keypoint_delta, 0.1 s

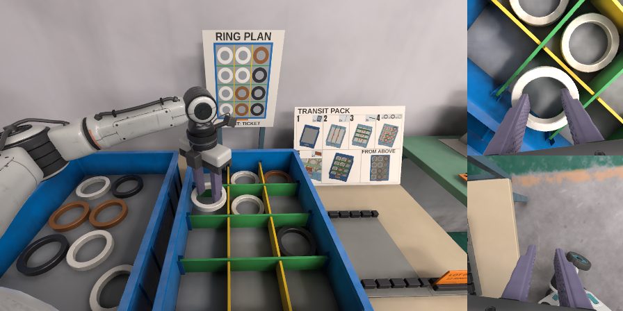R 520 338 -22, 0 100 0, -19 0 -98, 28. L -69 422 406, 0 100 0, 79 0 -61, 48. Base. Camera 1292, 0 58 81, 100 0 0

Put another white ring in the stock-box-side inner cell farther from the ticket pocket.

R500500500 L500535500504500497496500503
